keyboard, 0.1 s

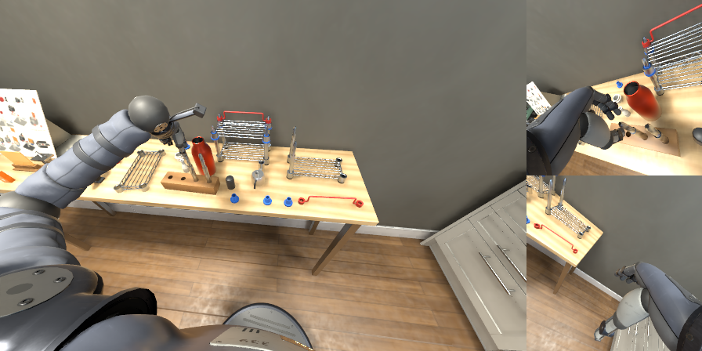R 503 253 86, 0 100 0, 10 0 100, 96, tips 15 -12 123, 21 106 124, 4 106 125, -13 107 122, -28 104 102. L -269 371 461, -1 100 8, 41 8 -91, 23, tips 15 -28 125, 24 -66 126, 6 -65 125, -10 -40 66, -21 -39 60. Camera 575, 0 74 68, 100 0 0

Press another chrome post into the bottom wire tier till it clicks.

L> f13
